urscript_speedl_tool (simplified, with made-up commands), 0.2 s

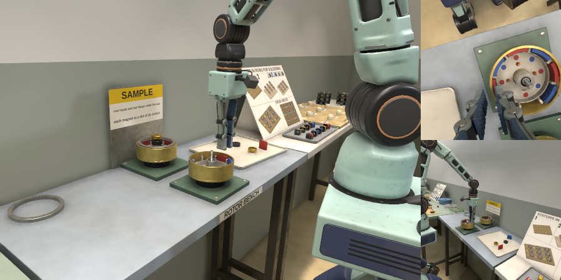R 50 249 808, 0 100 0, -60 0 -80, 16. Base. Camera 358, 1 29 96, 100 -4 0

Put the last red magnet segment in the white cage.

speedl(in_tool([-0.032, -0.205, -0.027, -0.02, -0.01, 0.10]), a=5)
rq_move(223)
set_base([0.000, 0.000, 0.00])
